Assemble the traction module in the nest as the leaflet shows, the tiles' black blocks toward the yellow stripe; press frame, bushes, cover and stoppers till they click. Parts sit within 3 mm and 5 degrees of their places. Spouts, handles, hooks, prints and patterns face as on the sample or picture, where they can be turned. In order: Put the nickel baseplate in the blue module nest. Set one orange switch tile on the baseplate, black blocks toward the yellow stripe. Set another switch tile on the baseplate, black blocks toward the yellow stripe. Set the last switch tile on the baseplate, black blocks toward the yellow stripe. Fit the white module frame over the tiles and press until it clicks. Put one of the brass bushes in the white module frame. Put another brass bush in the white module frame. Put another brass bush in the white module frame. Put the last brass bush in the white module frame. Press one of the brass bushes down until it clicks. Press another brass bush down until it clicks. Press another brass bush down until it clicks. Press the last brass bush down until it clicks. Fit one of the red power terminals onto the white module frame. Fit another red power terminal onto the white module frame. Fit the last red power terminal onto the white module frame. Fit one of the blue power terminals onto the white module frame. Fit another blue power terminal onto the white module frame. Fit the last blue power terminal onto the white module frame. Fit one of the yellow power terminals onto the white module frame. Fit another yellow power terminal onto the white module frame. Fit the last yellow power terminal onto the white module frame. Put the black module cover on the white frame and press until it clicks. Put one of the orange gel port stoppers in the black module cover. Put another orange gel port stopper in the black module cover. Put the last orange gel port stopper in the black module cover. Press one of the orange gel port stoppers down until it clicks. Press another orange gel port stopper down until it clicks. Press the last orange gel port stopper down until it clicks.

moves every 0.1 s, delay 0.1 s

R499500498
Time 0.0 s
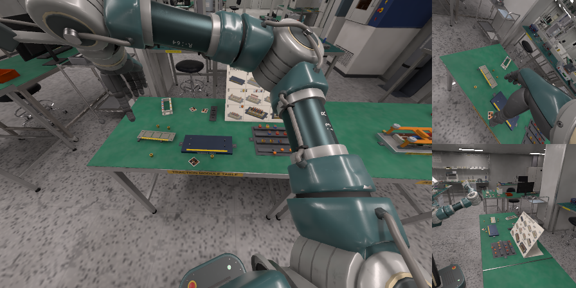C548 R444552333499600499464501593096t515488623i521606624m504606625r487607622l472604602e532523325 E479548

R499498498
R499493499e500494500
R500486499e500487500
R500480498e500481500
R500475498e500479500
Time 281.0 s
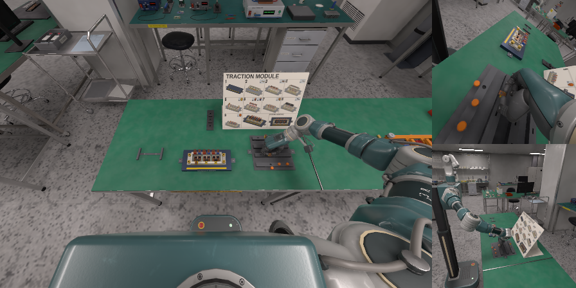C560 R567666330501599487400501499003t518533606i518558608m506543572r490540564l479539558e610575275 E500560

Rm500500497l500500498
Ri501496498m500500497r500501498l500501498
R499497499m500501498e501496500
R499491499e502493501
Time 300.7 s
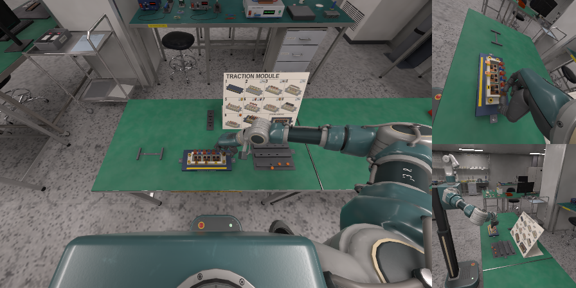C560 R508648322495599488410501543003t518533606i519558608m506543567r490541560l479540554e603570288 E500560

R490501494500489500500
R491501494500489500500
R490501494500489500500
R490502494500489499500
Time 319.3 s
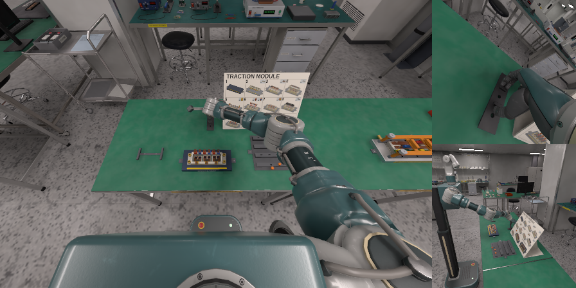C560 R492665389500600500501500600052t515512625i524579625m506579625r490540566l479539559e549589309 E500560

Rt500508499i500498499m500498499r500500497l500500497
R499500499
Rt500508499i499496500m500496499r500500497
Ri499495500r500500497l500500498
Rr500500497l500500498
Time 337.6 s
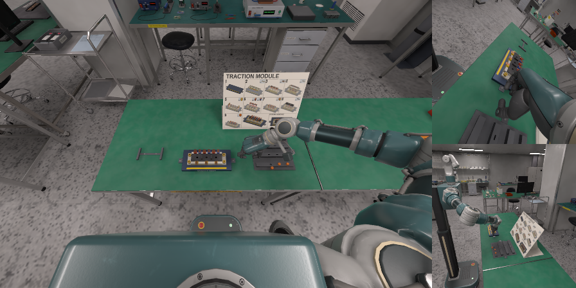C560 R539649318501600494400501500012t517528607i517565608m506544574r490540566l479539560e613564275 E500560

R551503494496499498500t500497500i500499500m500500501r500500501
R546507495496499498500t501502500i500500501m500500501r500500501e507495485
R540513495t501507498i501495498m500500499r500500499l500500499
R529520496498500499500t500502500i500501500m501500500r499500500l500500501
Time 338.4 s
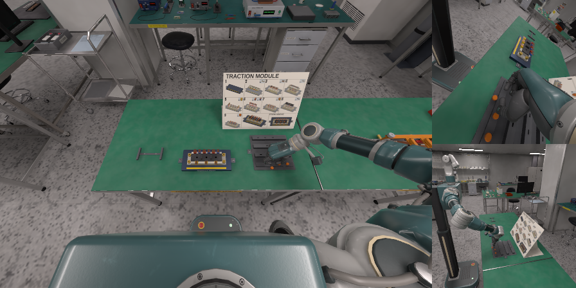C560 R567661315503599487400503499009t517530607i518564607m506544574r490540566l478539560e618564265 E500560

R499506499
R499501499500500500500
hold
hold
hold
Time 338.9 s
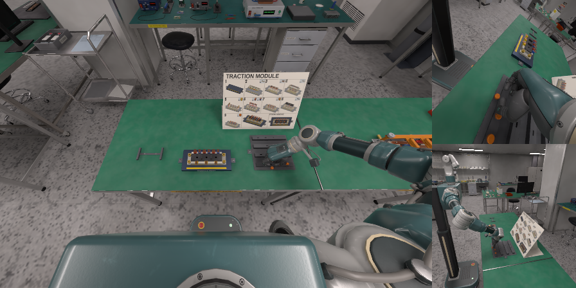C560 R567664314503599487400503499009t517530607i518564607m506544574r490540566l478539560e617566267 E500560

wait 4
R500503496
R501507493
R502510493
R501509496
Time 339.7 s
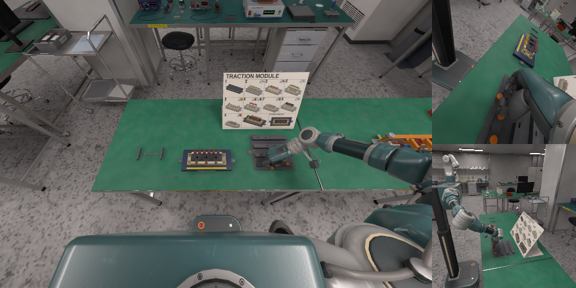C560 R567666313503599487400503499009t517530607i518564607m506544574r490540566l478539560e617567266 E500560

R499506498
R499502499500500499500
hold
R499499499
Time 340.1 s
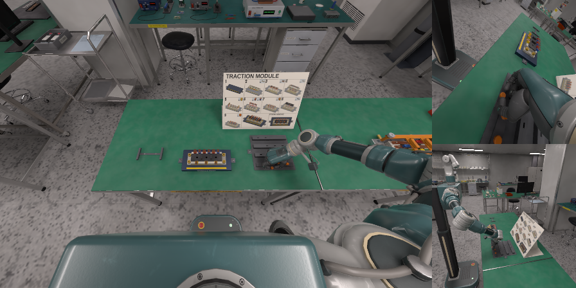C560 R567668312504599487400503499009t517530607i518564607m506544574r490540566l478539560e616568267 E500560

Rt500503499i500498500
Rt500505499i500495500
hold
Rt500503500i501495500
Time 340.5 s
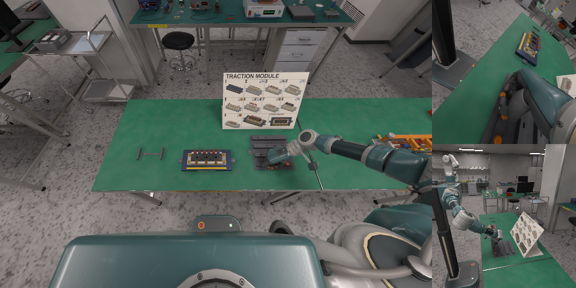C560 R567668313504599487400503499003t517534606i518560608m506543574r490540566l478539560e616568267 E500560

Ri501495500
Rt500499499i500499499r500500499
Rt500501498i500498498m500500497r500500497l501500498
Rt501501498
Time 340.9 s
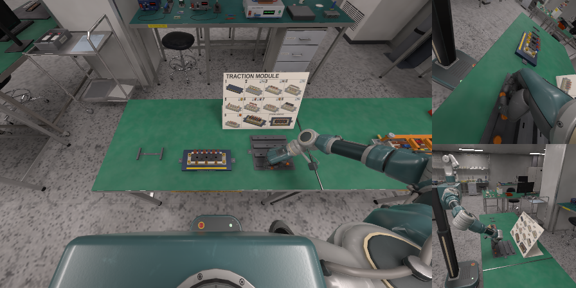C560 R567668313504599487400503499002t517533606i518558607m506543573r490540565l479539559e616568267 E500560

Rt501503499i501497499m500500497r500500497l501500497
Rm500500497r500500497
Rt500502499m500500497r500500497l500500497
R499499499i500497499m500500497
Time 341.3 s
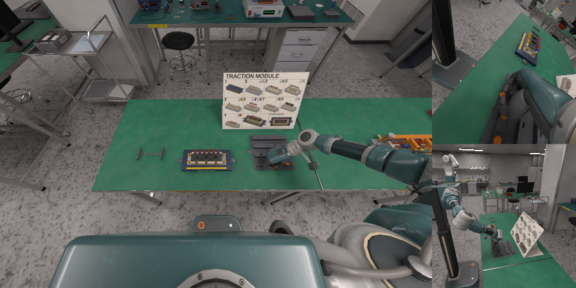C560 R567668313504599487400503499002t518534606i519558607m506544570r490540562l479539556e616568267 E500560

R499494499m500500497r500501498l500501498
R499488499
R499479499e504490495
R498473499500501500500r500501499l500501499e505486494
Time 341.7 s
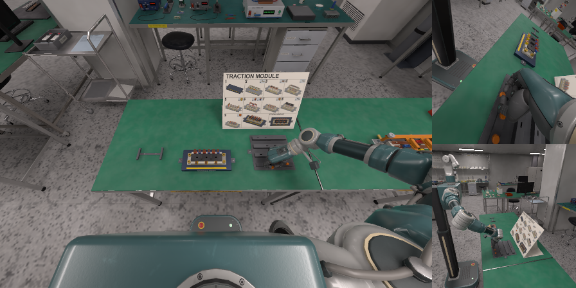C560 R567665313503599487400503499002t518534606i518558608m506544566r490541560l479540554e617567266 E500560

R493471500500503500500
R486472500500506500500
R482478501500508500500
R480484502500509500500
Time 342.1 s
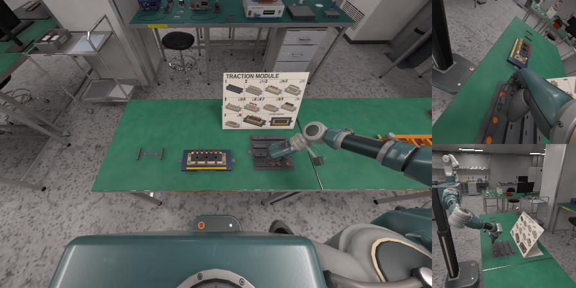C560 R564653313503599487400503505002t518534606i518558608m506544566r490541559l478541553e619562263 E500560

R480490502500510500500
R480493501500510500500
R481495501500509500500
R482496501500508500500
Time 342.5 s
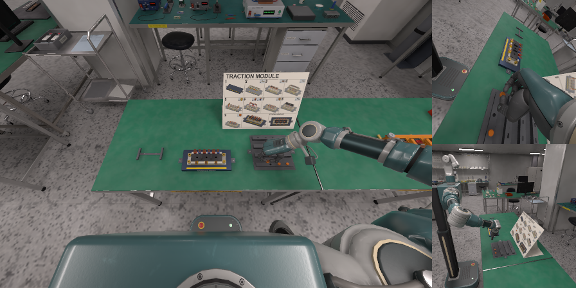C560 R555649314501599486402504519002t518534606i518558608m506544566r490541559l478541553e619560262 E500560

R483497501500508500500
R485498500500507500500
R486498501501506500500
R486499501501506500500
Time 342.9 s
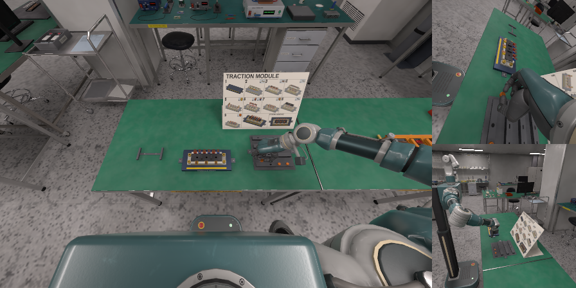C560 R550649315500599486404504528002t518534606i518558608m506544566r490541559l478541553e619561263 E500560

R486499500500506500500
R487499500500506501500
R487499500500506500500
R488500500500506500500
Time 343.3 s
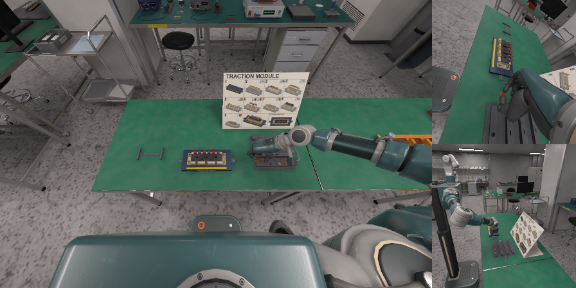C560 R544649315498599486407503537002t518534606i518558608m506544566r490541559l478541553e618561265 E500560

R488499500500505500500e498498506
R488499500500505500500
R487499501501506500500
R487500500500506500500
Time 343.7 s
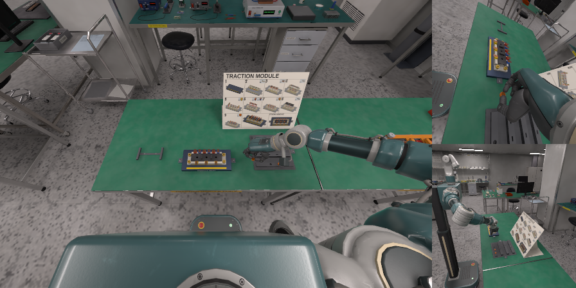C560 R540648316497599486410503543002t518534606i518558608m506544566r490541559l478541553e618560267 E500560

R487500500500506500500
R488500500500506499500
R487499500500506500500
R487499500500505500500
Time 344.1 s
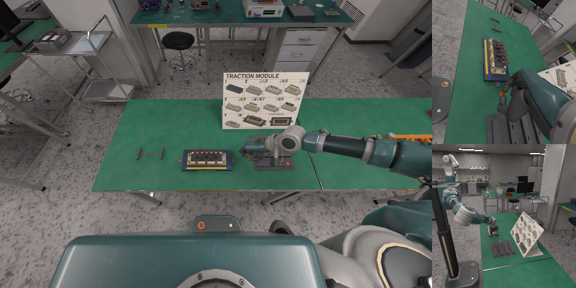C560 R536649316496599487414504551002t518534606i518558608m506544566r490541559l478541553e617561269 E500560

R487499500501505500500
R487500500500506500500
R487500500500506500500t499502499i501496498
R487499501500506500500
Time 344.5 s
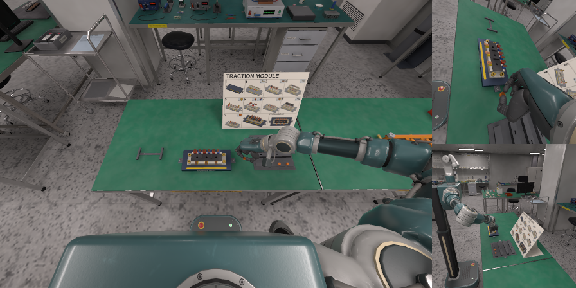C560 R530649317495599487419504559002t518534606i519558608m506544566r490541559l478541553e615563272 E500560

R487499501501506500500
R487500500500506500500e495504507
R487500500500505500500
R487499500500505500500
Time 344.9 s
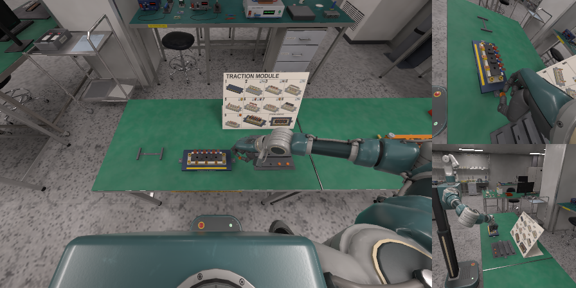C560 R525649318494599487424504565002t517534606i519558608m506544566r490541559l478541553e613566275 E500560

R487499500500506500500
R487500500500506500500
R486500500501507500500
R485499501501507500500
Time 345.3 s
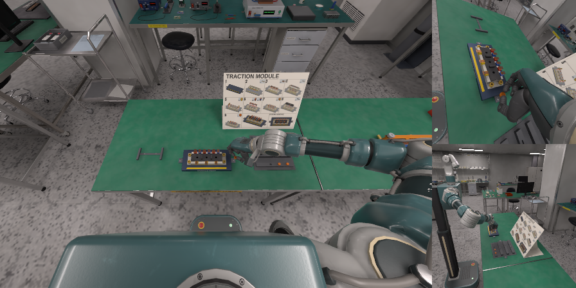C560 R521649318493599488429504570002t517534606i519558608m506544566r490541559l478541553e612568276 E500560

R484499501500507500500
R483499501500508500500
R481500501500509500500
R480500501500509500500
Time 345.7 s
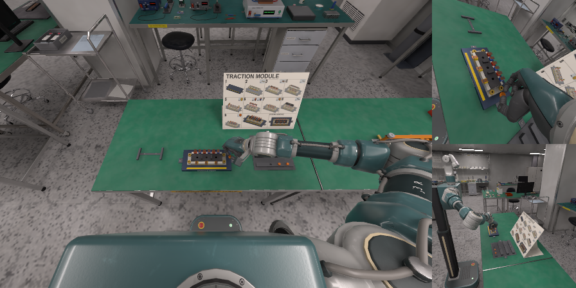C560 R515648319491599489437503578002t517534606i519558608m506544566r490541559l478541553e609573279 E500560

R477500502500510499500e485516513
R475499502501512499500e482516515
R473499502501513500500
R473499502500513500500
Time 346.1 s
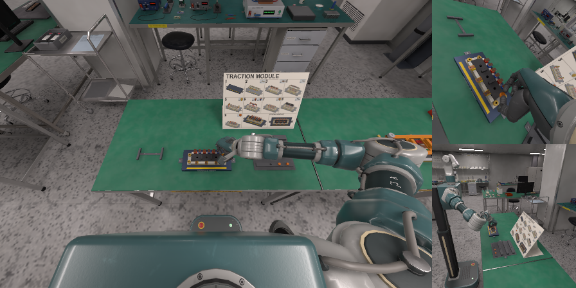C560 R506649320490599490450504587002t517534606i519558608m506544566r490541559l478541553e602580284 E500560

R474500502500512500500
R474500502500512500500
R474500501501513500500
R474500501501513500500e471517514
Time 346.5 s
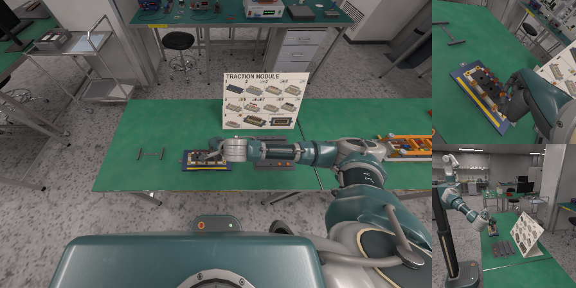C560 R495649321488599492466504594002t517534606i519558608m506544566r490541559l478541553e592589290 E500560

R474501501500512500500
R475501502500511500500
R476502502500511500500
R477503502500511500500
